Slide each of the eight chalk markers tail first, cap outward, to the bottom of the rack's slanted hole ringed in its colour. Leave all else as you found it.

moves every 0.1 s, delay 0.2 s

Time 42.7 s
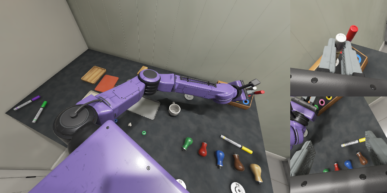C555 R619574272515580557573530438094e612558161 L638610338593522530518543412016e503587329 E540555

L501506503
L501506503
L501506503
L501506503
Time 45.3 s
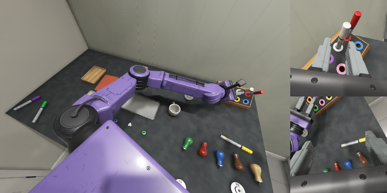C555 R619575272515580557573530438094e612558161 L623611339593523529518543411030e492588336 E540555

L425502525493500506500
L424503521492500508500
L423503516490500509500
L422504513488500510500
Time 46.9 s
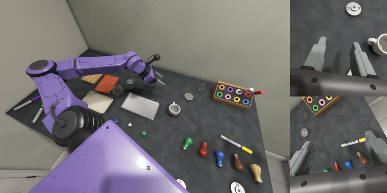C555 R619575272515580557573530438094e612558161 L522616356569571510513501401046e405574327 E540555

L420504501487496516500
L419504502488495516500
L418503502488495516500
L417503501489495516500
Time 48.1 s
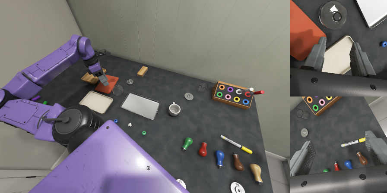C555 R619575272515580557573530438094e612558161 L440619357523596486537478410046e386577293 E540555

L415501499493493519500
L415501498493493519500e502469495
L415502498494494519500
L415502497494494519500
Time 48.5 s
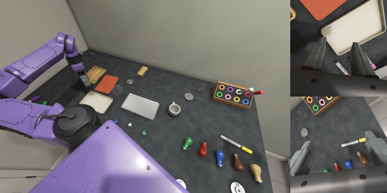C555 R619575272515580557573530438094e612558161 L412620357505598479549479415046e385569289 E540555

L415501497495494519500
L415502495496494519500
L415502494497495518500
L416503492497496517500
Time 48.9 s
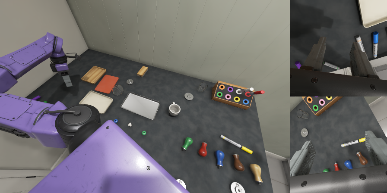C555 R619575272515580557573530438094e612558161 L384620356487595472558485420046e386560288 E540555

L417504490498496515500
L418506487498497513500
L420509482499497511500
L422511479499498509500
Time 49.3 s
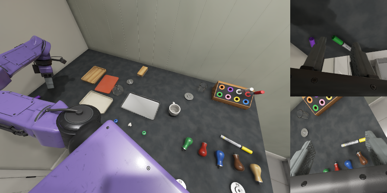C555 R619575272515580557573530438094e612558161 L356622354472590468565493424046e386558290 E540555

L429512478500499507500
L439513480500500505500
L455515486500500503500
L471518492
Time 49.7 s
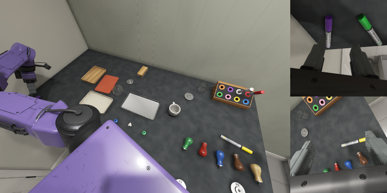C555 R619575272515580557573530438094e612558161 L334625348465588466567498426046e386561291 E540555

L485517498
L495515501
hold
hold
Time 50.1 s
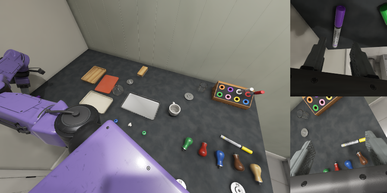C555 R619575272515580557573530438094e612558161 L322631344464587466567499426046e386566294 E540555

L500501501
hold
hold
L500500500
L500504500500499500500
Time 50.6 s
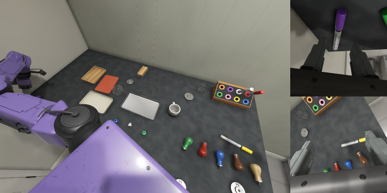C555 R619575272515580557573530438094e612558161 L322633345463587466567500426046e386567294 E540555

L500511501500498501500
L500519503500497501500
L501525504500497501500
L502525504500497500500
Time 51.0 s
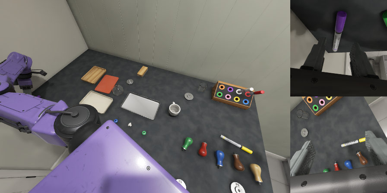C555 R619575272515580557573530438094e612558161 L322635345463586466568500427046e386568295 E540555

L503521504
L503515503500499500486
L503510503
L502506501
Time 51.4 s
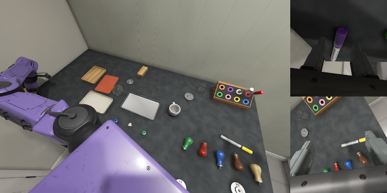C555 R619575272515580557573530438094e612558161 L322643346464586464570500429046e387572299 E540555

hold
L500501500
hold
L500500500500500500468
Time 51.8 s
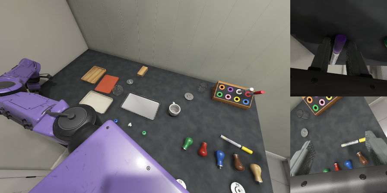C555 R619575272515580557573530438094e612558161 L323645347464586464570500429032e387573300 E540555

hold
hold
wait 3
L500491500
L501481500
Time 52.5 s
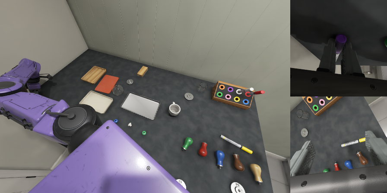C555 R619575272515580557573530438094e612558161 L323645347464586464570500429016e387574300 E540555

L504466501
L511456503500500499500
L525449509500501498500
L539447514500501497500
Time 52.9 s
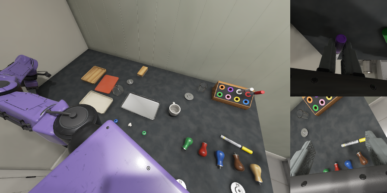C555 R619575272515580557573530438094e612558161 L324638347464586465570500429016e387571298 E540555

L551448519499502495500
L557450520498503493500
L562454519498504491500
L566459517498505489500
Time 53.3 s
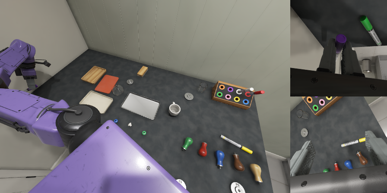C555 R619575272515580557573530438094e612558161 L336621352466588466569498428016e387562294 E540555

L571466514498506486500
L575472511498507484500
L579477508498508482500
L581481506499508481500
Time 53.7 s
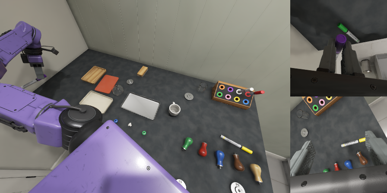C555 R619575272515581557573530438094e612558161 L358607357475591466563488423016e389553294 E540555

L582484504500508481500
L582487503500509481500
L582488502501509480500
L583490501501510480500
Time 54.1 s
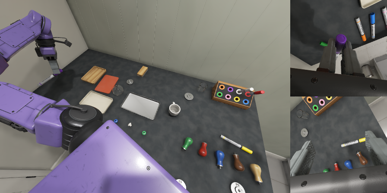C555 R619575272515581557573530438094e612558161 L385600360491594467552476418016e390550294 E540555

L583491501502509480500
L584492500503510481500
L583493500504509481500
L584493499504510481500e501528519
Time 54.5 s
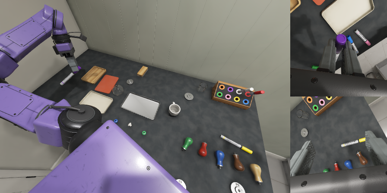C555 R619575272515580557573530438094e612558161 L412597360507595469536468412016e389554296 E540555

L583494499505509481500
L584494498505509481500
L584494498506509481500
L584495498507509481500
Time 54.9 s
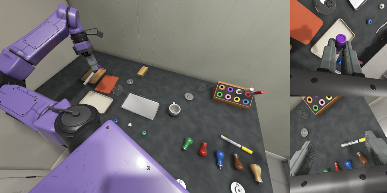C555 R619575272515580557573530438094e612558161 L440595360523593472519467407016e389563302 E540555

L583495498508509481500
L583496498508509481500
L583495497509508482500
L584496497509508482500
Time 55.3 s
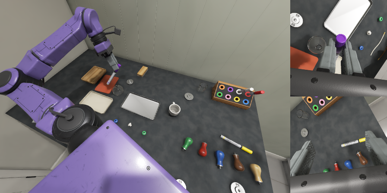C555 R619575272515580557573530438094e612558161 L467594359539589476503473404016e393571311 E540555

L583496497510507482500
L583496496510507482500
L582496496511507482500
L582496495511507482500
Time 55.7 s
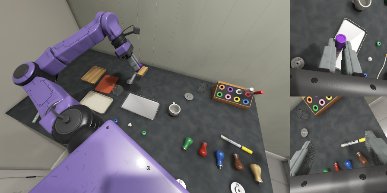C555 R619575272515580557573530438094e612558161 L495593358554582480489484402016e399572321 E540555

L582496495512506482500
L583496495512506483500e536501530
L583497494513505483500e540504530
L582497494513505483500
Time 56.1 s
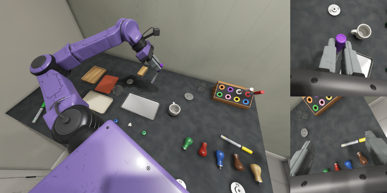C555 R619575272515580557573530438094e612558161 L522591357567573485479499402016e409571330 E540555

L582498493514504483500
L581498492514504484500
L581499490514503485500
L581500489514503485500
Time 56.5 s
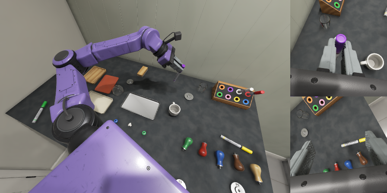C555 R619575272515580557573530438094e612558161 L549591355578561491475518405016e423572340 E540555

L580502486513502487500
Re500500500 L579504483512502488500e563510510
L576507478510501490500
L575510474509501491500
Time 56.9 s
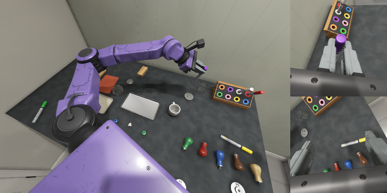C555 R619575272515581557573530438094e612558161 L576591351587550496475536410016e442574347 E540555

L573513471507501493500
L571514470506500494500
L566513474504500496500
L559511479e557510482
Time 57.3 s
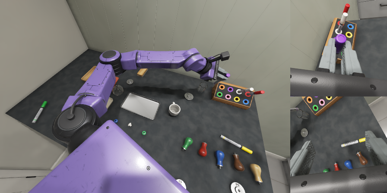C555 R619575272515580557573530438094e612558161 L598594344591542499477546414016e464577347 E540555

L547511487e547509482
L536511494501500499500e537509484
L524511500e525506488
L515510502e516505492
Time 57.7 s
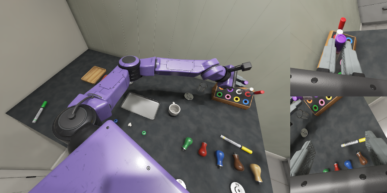C555 R619575272515580557573530438094e612558161 L619599336592540500478549416016e483580342 E540555

Le509503496
L503503501
hold
hold
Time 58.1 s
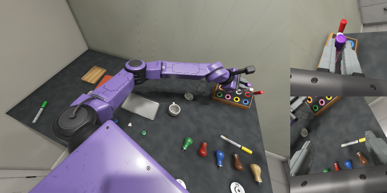C555 R619575272515581557573530438094e612558161 L625602337592539500479550416016e490582339 E540555

hold
L500501501
L501502502
L501503504
L501504504
L501504505500499500500
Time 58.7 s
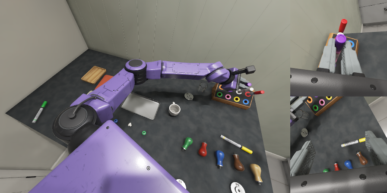C555 R619575272515580557573530438094e612558161 L625602337592539500479550416016e490582339 E540555

L501504505
L501504504
L501505504
L501505503
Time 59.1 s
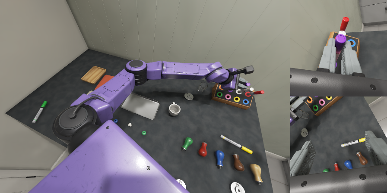C555 R619575272515580557573530438094e612558161 L625603339592539501479550416016e491582338 E540555

L501506503
L501506503
L502507503
L502506503
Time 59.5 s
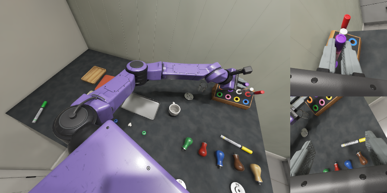C555 R619575272515580557573530438094e612558161 L626605340592539501480550416016e491583338 E540555

L501506503
L501505503
L501506503
L501505503
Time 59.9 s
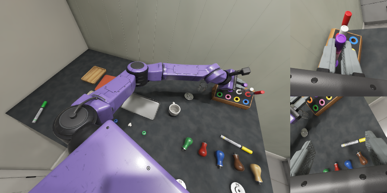C555 R619575272515580557573530438094e612558161 L626607341592539501480550416016e492584337 E540555

L501506503
L501506503
L501506503
L501506503
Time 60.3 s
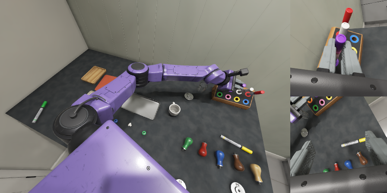C555 R619575272515580557573530438094e612558161 L627609342592539501480550416016e492585337 E540555

L501506503
L502506503
L502506503
L501505503
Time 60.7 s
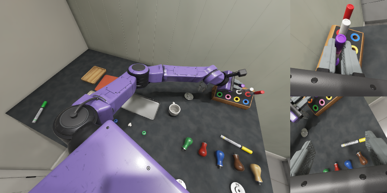C555 R619575272515580557573530438094e612558161 L627611343592539501480550416016e493586337 E540555

L501505503
L501505503
hold
hold
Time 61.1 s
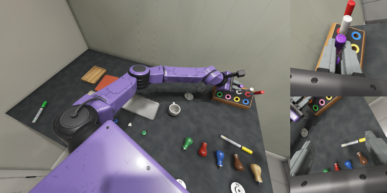C555 R619575272515580557573530438094e612558161 L628613344592539501480550416016e493587336 E540555

hold
hold
L501502501500500501514
L500501500
hold
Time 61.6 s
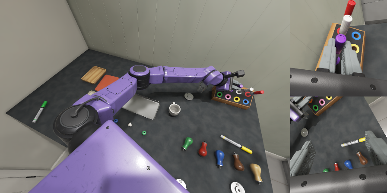C555 R619575272515580557573530438094e612558161 L628613344592539501480550416016e494587336 E540555

hold
L499498500
hold
hold
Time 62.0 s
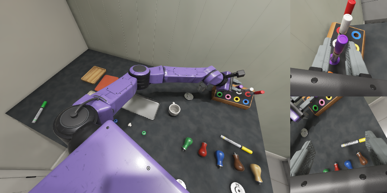C555 R619575272515580557573530438094e612558161 L628614344592539501479550416030e493587336 E540555

hold
hold
hold
R500508501500501501460 L492497499
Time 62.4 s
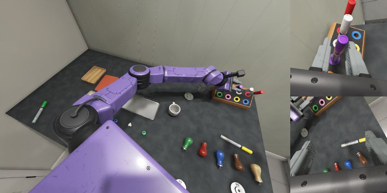C555 R619575272515580557573530438094e612558161 L628613344592539501479550416030e494587336 E540555

R500518502499503504460 L483493500
R500531503497509511460 L469490501
R500538504495515518480 L456488502501500502500
R499544504493522526500 L442490504504502505500
R499547504491528532500 L430492506507503509500
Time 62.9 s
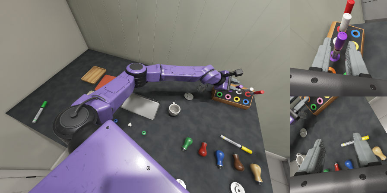C555 R619578272514581557571532437054e612559161 L624612344592539501479550416030e489586339 E540555

R498548503489532535500 L423495508511504514500
R498548503487533536500 L420497508513505517500e435472512
R498548503486533535500 L419499508515506519500e438474506
R498547503485534534500 L418499509515506520500
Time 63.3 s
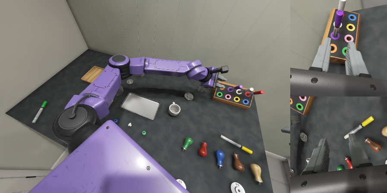C555 R619595274499589546534543416038e614557165 L602609346589546502474554420030e469580346 E540555

R498546503484534534500 L418498509516506521500
R498544503483534533500 L417498510515506521500
R499543503483530529500 L417498509515506521500
R500541503485526524500 L417498510515506520500
